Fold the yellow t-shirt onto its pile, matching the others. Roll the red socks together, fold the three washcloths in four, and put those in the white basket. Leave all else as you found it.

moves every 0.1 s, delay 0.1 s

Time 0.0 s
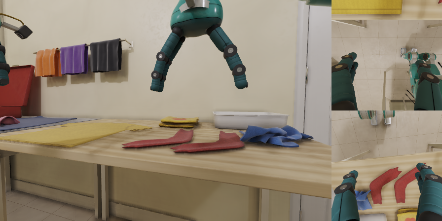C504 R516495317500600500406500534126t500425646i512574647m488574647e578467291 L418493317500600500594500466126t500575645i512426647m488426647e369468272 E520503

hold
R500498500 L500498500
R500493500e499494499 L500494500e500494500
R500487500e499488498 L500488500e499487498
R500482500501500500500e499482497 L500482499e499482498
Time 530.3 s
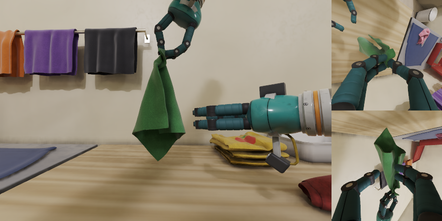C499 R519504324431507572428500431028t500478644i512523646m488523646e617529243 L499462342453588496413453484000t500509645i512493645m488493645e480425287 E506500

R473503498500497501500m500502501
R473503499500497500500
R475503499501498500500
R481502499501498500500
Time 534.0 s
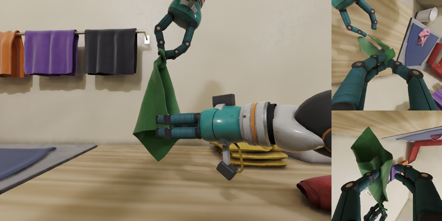C500 R503503324428507569431501428034t500474646i512525646m488525646e603534251 L501458340453588496413453484000t500509645i512493645m488493645e482421286 E506500

hold
hold
hold
hold
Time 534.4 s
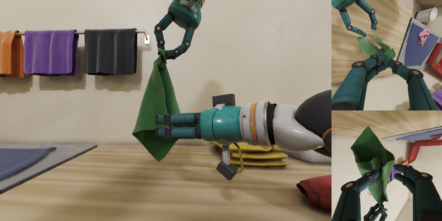C500 R503503324428507569431501428034t500474646i512525646m488525646e603534251 L501458340453588496413453484000t500509645i512493645m488493645e482421286 E506500

hold
hold
hold
Re503496503
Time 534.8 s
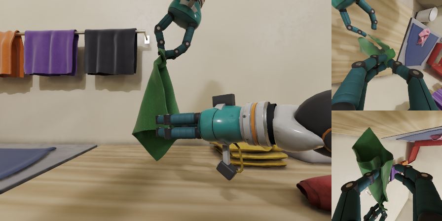C500 R503503324428507569431501428034t500474646i512525646m488525646e603534251 L501458340453588496413453484000t500509645i512493645m488493645e482421286 E506500

Re513485509
R501501502500500500500
hold
hold
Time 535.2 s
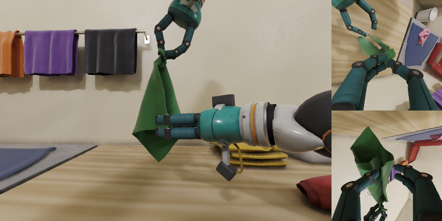C500 R503503324428507569431501428034t500474646i512525646m488525646e603534251 L501458340453588496413453484000t500509645i512493645m488493645e482421286 E506500

hold
hold
hold
hold
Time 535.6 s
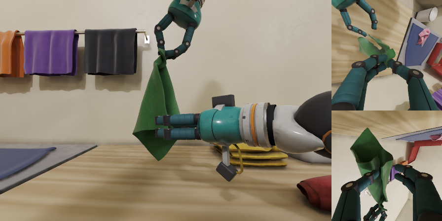C500 R503503324428507569431501428034t500474646i512525646m488525646e603534251 L501458340453588496413453484000t500509645i512493645m488493645e482421286 E506500

hold
hold
hold
hold
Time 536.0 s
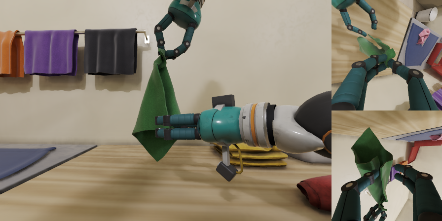C500 R503503324428507569431501428034t500474646i512525646m488525646e603534251 L501458340453588496413453484000t500509645i512493645m488493645e482421286 E506500

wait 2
B498500500
B489500500
B475500500
B463500500
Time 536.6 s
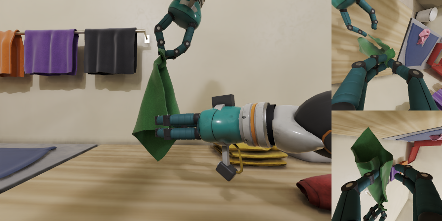C500 R503504323428507569431500427034t500474646i512525646m488525646e603534249 L501458340453588496413453484000t500509645i512493645m488493645e481421285 E506500

B460500500
B468500500
B485500500
hold
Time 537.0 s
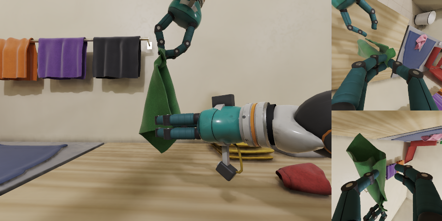C500 R502508323427507569431501427034t500474646i512525646m488525646e602539251 L500462339453588496413453483000t500509645i512493645m488493645e481426285 E506500

hold
hold
hold
hold
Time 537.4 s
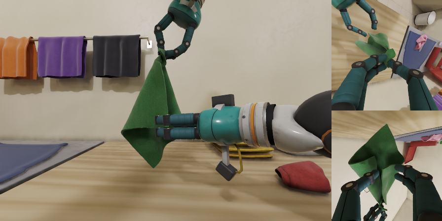C500 R502508325427507568431501427034t500474646i512525646m488525646e602538252 L500463341453588496413453483000t500509645i512493645m488493645e481425287 E506500

hold
hold
hold
hold
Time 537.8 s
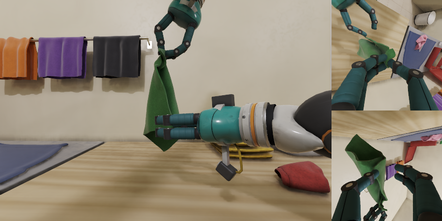C500 R502508325427507568431501427034t500474646i512525646m488525646e602538252 L500463341453588496413453484000t500509645i512493645m488493645e481425287 E506500

R500500500
hold
hold
hold
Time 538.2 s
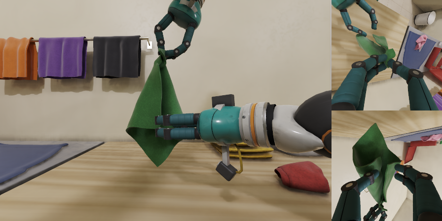C500 R502508325427507568431501427034t500474646i512525646m488525646e602538252 L500463341453588496413453483000t500509645i512493645m488493645e481426287 E506500

hold
hold
hold
hold
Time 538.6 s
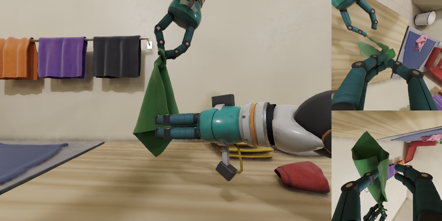C500 R502508325427507568431501427034t500474646i512525646m488525646e602538252 L500463341453588496413453483000t500509645i512493645m488493645e481426287 E506500

hold
hold
hold
hold
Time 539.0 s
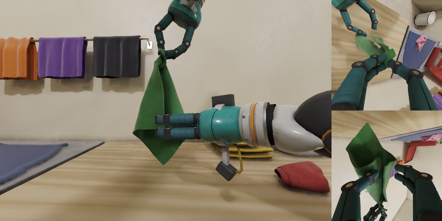C500 R502508325427507568431501427034t500474646i512525646m488525646e602538252 L500463341453588496413453483000t500509645i512493645m488493645e481426287 E506500

hold
hold
hold
hold
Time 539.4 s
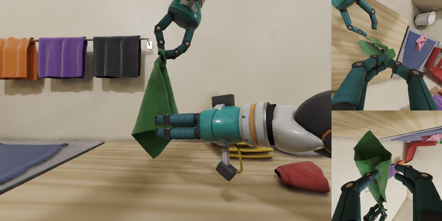C500 R502508325427507568431501427034t500474646i512525646m488525646e602538252 L500463341453588496413453483000t500509645i512493645m488493645e481426287 E506500

hold
hold
hold
hold
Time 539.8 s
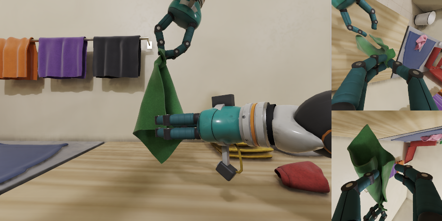C500 R502508325427507568431501427034t500474646i512525646m488525646e602538252 L500463341453588496413453483000t500509645i512493645m488493645e481426287 E506500

hold
hold
hold
hold
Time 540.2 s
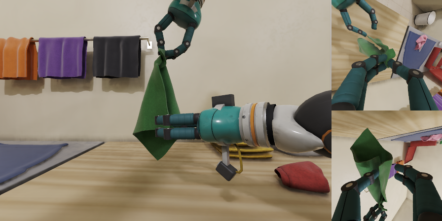C500 R502508325427507568431501427034t500474646i512525646m488525646e602538252 L500463341453588496413453483000t500509645i512493645m488493645e481426287 E506500

hold
hold
hold
hold
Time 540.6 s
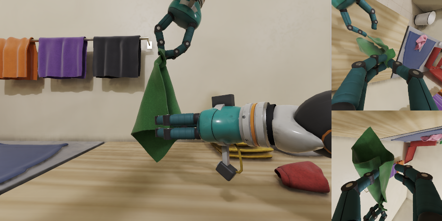C500 R502508325427507568431501427034t500474646i512525646m488525646e602538252 L500463341453588496413453483000t500509645i512493645m488493645e481426287 E506500

hold
hold
hold
hold
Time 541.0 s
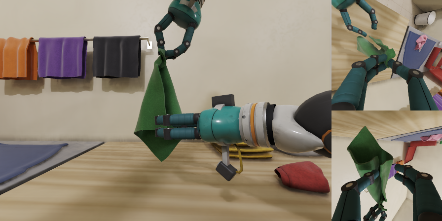C500 R502508325427507568431501427034t500474646i512525646m488525646e602538252 L500463341453588496413453483000t500509645i512493645m488493645e481426287 E506500

hold
hold
hold
hold
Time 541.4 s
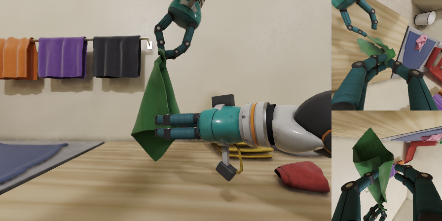C500 R502508325427507568431501427034t500474646i512525646m488525646e602538252 L500463341453588496413453483000t500509645i512493645m488493645e481426287 E506500

hold
hold
hold
hold
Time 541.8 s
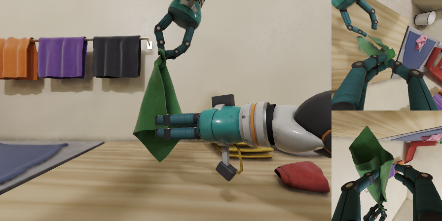C500 R502508325427507568431501427034t500474646i512525646m488525646e602538252 L500463341453588496413453483000t500509645i512493645m488493645e481426287 E506500

hold
hold
hold
hold
